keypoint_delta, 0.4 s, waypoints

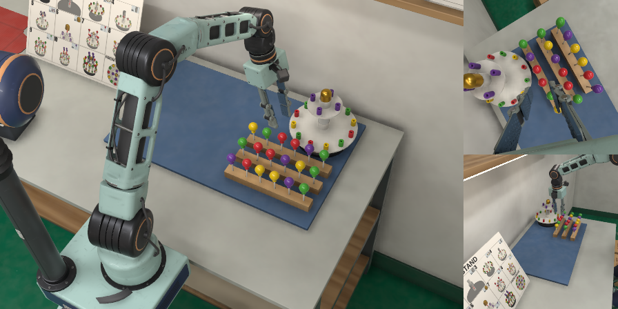R 51 1251 1112, 19 97 -17, -69 1 -73, 39. Base. Camera 1421, -4 78 62, 100 6 0

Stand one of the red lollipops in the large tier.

R495516501499500495510499498
